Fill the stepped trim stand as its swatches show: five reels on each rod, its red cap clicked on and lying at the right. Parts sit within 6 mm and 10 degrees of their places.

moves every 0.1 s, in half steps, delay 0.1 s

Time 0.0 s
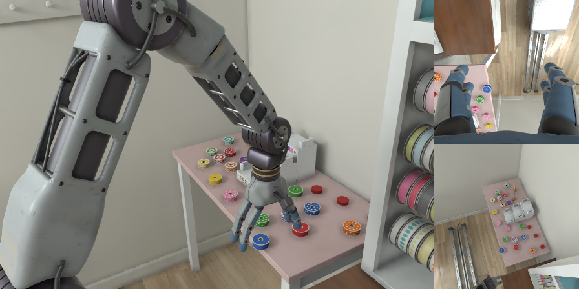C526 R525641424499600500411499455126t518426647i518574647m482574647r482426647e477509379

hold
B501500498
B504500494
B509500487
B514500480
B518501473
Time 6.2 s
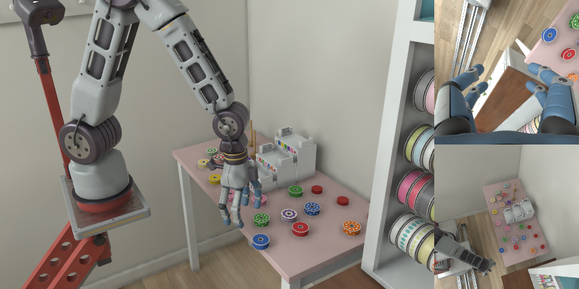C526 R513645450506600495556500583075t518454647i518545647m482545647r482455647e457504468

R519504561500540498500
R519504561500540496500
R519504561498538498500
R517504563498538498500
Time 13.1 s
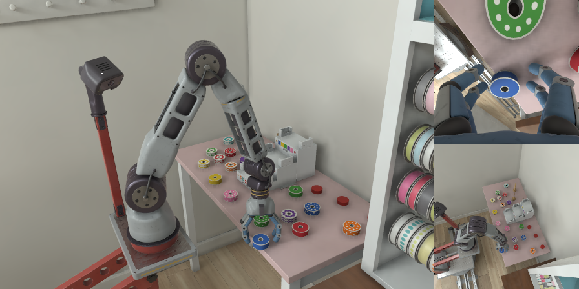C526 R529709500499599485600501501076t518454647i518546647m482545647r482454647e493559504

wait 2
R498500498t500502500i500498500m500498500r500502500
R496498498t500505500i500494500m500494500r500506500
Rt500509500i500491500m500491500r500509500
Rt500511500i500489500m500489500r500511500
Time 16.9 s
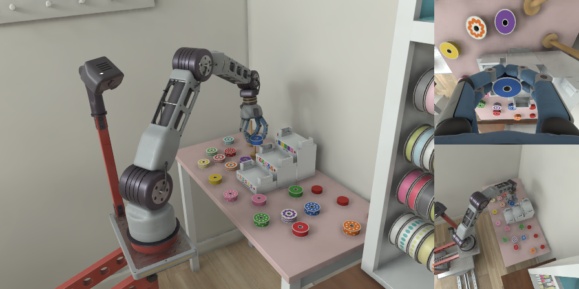C526 R533671621506599485590501544002t518489643i518507642m482534647r482466646e480572555

R506492610500490500500t500500499i500500499m500486497r500514497
R506494610502490500500t500512495i500485493m500475493r500524493
R506498606502492500500t500514495i500481492m500472492r500528492
R505502596502494500500r500527492
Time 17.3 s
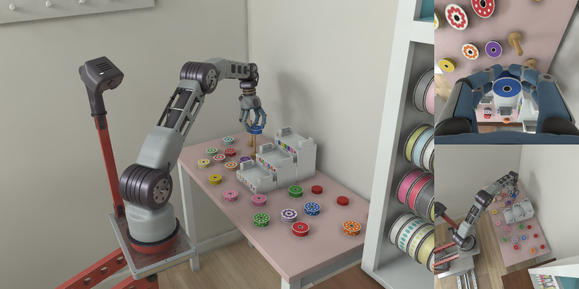C526 R534670644507599486586501551002t518489642i518508641m482534646r482467646e483588570

R504508568500496500500t500503499i500494498
R502512540t500497501i500503502m500483496r500517496
R501508518t500491503i500512505m500494499r500506499
Rt500489504i500515506m500497500r500503500
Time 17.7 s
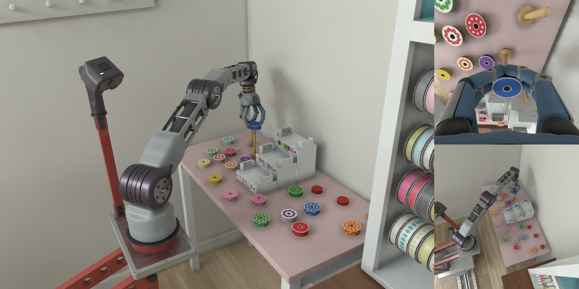C526 R534672657507599486585502553002t518489643i518507641m482534646r482467646e486608582

Rt500498501i500504501m500487497r500513497
Rt500509497i500488495m500476494r500524494
Rt500513494i500482491m500472492r500527492
Rt500509496i500486494
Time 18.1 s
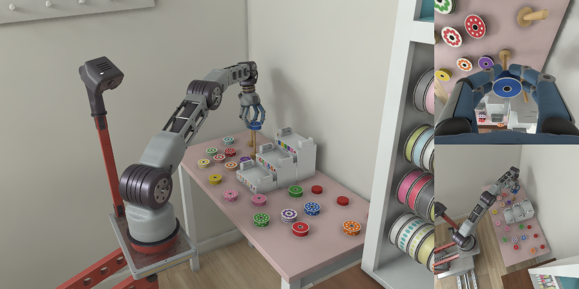C526 R534672657507599486585501553003t518489643i518508642m482534646r482467646e486608582

Ri500494497
Rt500499501i500501501m500481496r500519496
Rt500492503i500511505m500492499r500508499
Rt500489504i500515506m500497500r500503500
Rt500492502i500511503m500494499r500506499
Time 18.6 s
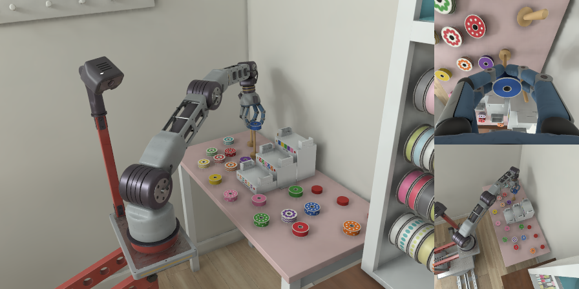C526 R534672657507599486585501553005t518488643i518509642m482534647r482466646e486608582

Rt500504498i500495497m500483496r500517496
Rt500513494i500482491m500473492r500527492
Rt500513495i500482492m500472492r500527492
Rt500507498i500490496
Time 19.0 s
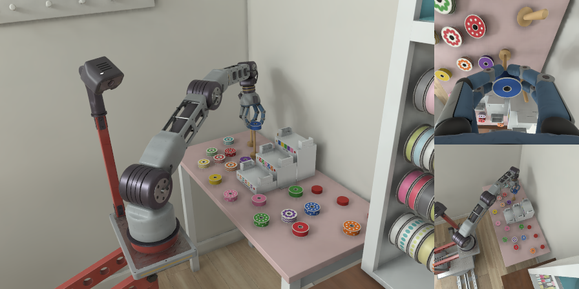C526 R534672657507599486585501553000t518491641i518505640m482533646r482467646e486608582

Rt500502500i500497500m500475494r500524494
Rt500495502i500506503m500486497r500514497
Rt500488504i500515506m500497500r500503500
Rt500490504i500514505
Rt500498501i500503501m500489498r500511498
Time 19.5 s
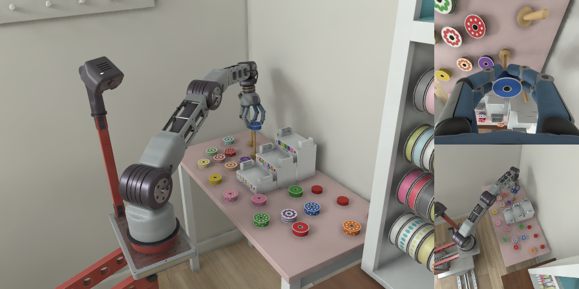C526 R534672657507599486585501553012t518484644i518512644m482534647r482466646e486608582

Rt500510496i500488494m500478494r500522495
Rt500514494i500481491m500472492r500528492
Ri500485493
Rt500505498i500493497
